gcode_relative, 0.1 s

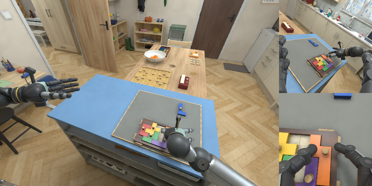R 522 -54 926, 71 -1 -71, 3 -100 4, 29, tips 0 -24 144, 23 95 135, 0 23 146, -23 97 133. L 422 383 1195, 53 -85 -7, -79 -51 35, 126, tips 0 76 145, 23 -74 147, 0 -74 147, -23 -74 147. Camera 135 24 1494, 73 20 -65, 26 -96 0

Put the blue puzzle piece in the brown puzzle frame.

T1 G91 G1 X8.0 Y-1.3 Z7.3 A0.0 B0.0 C-1.8 S39.5
